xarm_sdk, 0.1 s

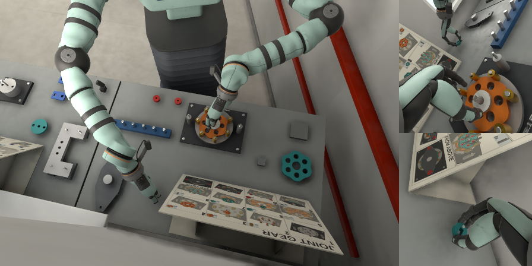R 684 -186 34, 1 0 -100, 91 42 1, 21, tips 12 21 104, 20 54 105, 5 54 105. L 482 45 72, 1 1 -100, -78 63 0, 33, tips 12 -9 105, 13 -72 105, 5 -36 62. Base. Camera 851 -31 924, -36 2 -93, 13 99 -3
right.set_servo_cartesian([684.2, -186.3, 33.9, 179.7, 0.0, 115.0])
right.set_gripper_position(219)
right.move_thumb(12.4, 20.7, 104.3)
right.move_index(20.0, 53.8, 105.5)
right.move_middle(4.7, 54.5, 105.2)
left.set_servo_cartesian([481.6, 45.4, 71.5, -179.8, 0.8, -129.2])
left.set_gripper_position(344)
left.move_thumb(12.4, -8.6, 104.6)
left.move_index(12.9, -71.6, 105.3)
left.move_middle(5.0, -36.1, 61.9)
base.move(0.0, 0.0, 0.0)

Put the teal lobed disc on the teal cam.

right.set_servo_cartesian([643.6, -168.4, 47.1, 180.0, 0.0, 122.4])
right.set_gripper_position(64)
right.move_thumb(14.2, 37.5, 99.7)
right.move_index(18.4, 44.1, 102.6)
right.move_middle(4.6, 46.9, 102.3)
left.set_servo_cartesian([496.7, 65.5, 91.7, -179.9, 0.6, -125.6])
left.set_gripper_position(355)
left.move_thumb(12.4, -7.0, 104.6)
left.move_index(12.9, -70.8, 105.3)
left.move_middle(5.0, -37.1, 62.9)
base.move(-0.1, 0.0, 0.0)
